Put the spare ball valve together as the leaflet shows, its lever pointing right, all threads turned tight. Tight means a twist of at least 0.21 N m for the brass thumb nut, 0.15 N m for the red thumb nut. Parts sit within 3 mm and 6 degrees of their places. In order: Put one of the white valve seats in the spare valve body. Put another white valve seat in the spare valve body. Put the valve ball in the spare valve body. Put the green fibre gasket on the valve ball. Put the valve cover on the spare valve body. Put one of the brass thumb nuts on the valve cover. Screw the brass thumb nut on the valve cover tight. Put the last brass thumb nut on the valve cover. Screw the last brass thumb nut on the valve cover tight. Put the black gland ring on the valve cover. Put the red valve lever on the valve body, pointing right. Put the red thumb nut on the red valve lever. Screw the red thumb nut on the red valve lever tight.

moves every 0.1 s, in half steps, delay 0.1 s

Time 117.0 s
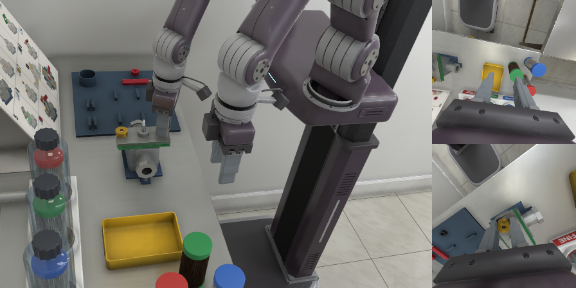C541 R495686472500600501467500406026e523574505 L525649402501600499526499403043e560542438

R504498504498618500500
R504500504498618500500
R504500504498618500500
R504500504500620500500
R504500504500620500500
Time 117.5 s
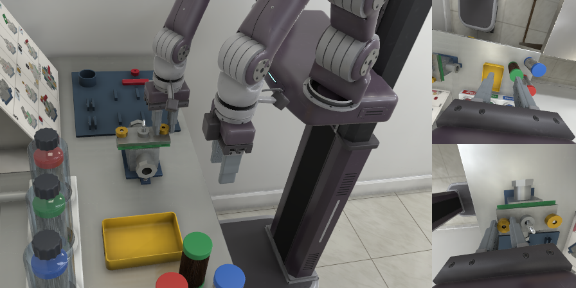C541 R495686472500600501400500499026e523574505 L525649402501600499526499403043e560542438

R504500504498610500500
R504498504498568500500
R504498504500526500500
hold
hold
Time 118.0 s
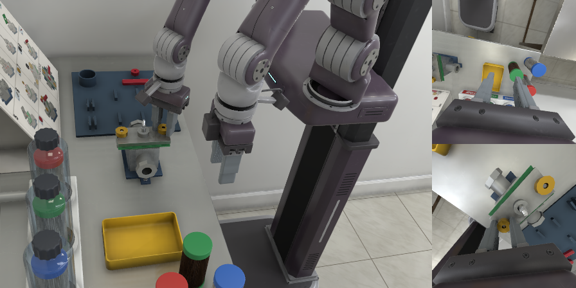C541 R495686472499600500408499540026e523574506 L525649402501600499526499403043e560542438

R504498504500498500511
hold
hold
hold
R500500500500492500500
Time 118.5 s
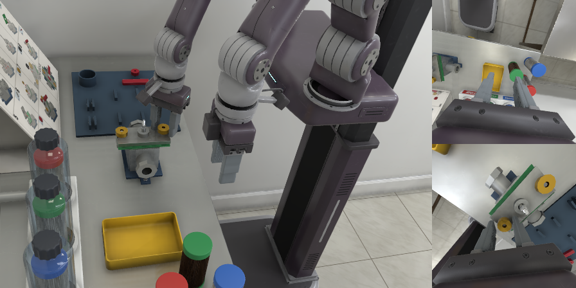C541 R496686473499600500408499540037e523574506 L525649402500600499526499403043e560542438

R500500502500450500500
R502498502500406500500
R502498502500386500500
R502498502500382500500
R502498502502382500500
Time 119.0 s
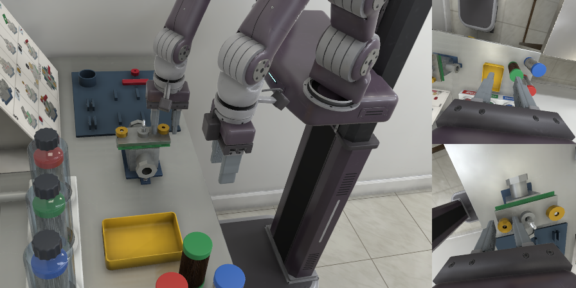C541 R495686473500600500408500462037e523574506 L525649402501600499526499403043e560542438

R502498502502382500500
R500498502500380500500
R500498504500380500500
R502498504500382500500
R502498502500382500500
